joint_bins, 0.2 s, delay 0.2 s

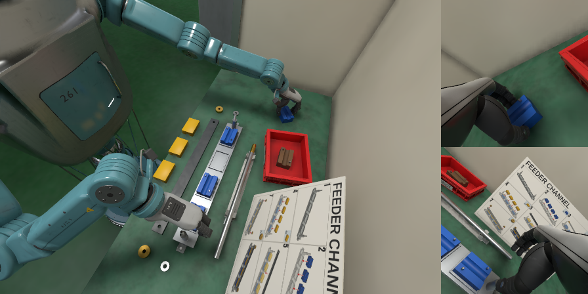R joints 45 28 -32 110 24 -94 37, 542 -196 128, 0 0 -100, 100 1 0, 60, tips 15 9 124, 21 84 125, 4 84 125. L joints 69 15 -34 25 14 -53 41, 707 366 25, 0 0 -100, -85 -53 0, 41, tips 15 -19 124, 21 -75 125, 4 -76 125. Torso joints 312. Base. Camera 642 -284 634, -18 53 -83, 94 35 3

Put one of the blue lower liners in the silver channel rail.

128 128 128 128 128 128 128 159 128 128 128 128 128 128 128 128 128 115 139 131 180 133 97 125 70 128 128 128 128 128 128 128 128 129 128 128 128 128
